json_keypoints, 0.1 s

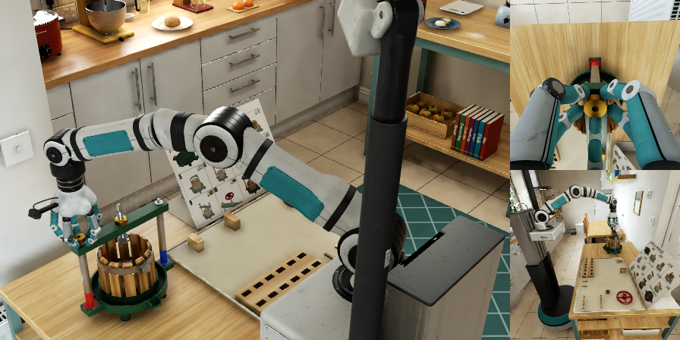R 714 274 265, 0 0 -100, 56 -83 0, 35, tips 0 -25 146, 24 -8 147, 15 20 147, -15 21 147, -24 -7 146. Base. Camera -503 912 1251, 60 -61 -52, -72 -70 0
{"arm": {"points": [713.4, 274.3, 384.6, 698.2, 297.0, 264.6, 728.8, 251.9, 264.6], "thumb": [0.0, -25.4, 146.0], "index": [23.7, -7.7, 146.6], "middle": [14.9, 20.1, 146.7], "ring": [-14.6, 20.8, 146.9], "little": [-23.9, -7.3, 146.3]}, "base": [0.0, 0.0, 0.000]}

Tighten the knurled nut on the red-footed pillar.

{"arm": {"points": [713.7, 274.2, 385.3, 689.9, 287.9, 265.3, 737.4, 260.6, 265.3], "thumb": [0.0, -25.6, 145.8], "index": [24.4, -7.6, 146.5], "middle": [14.5, 20.2, 146.8], "ring": [-14.4, 20.9, 146.9], "little": [-23.9, -7.3, 146.9]}, "base": [0.0, -0.2, 0.000]}
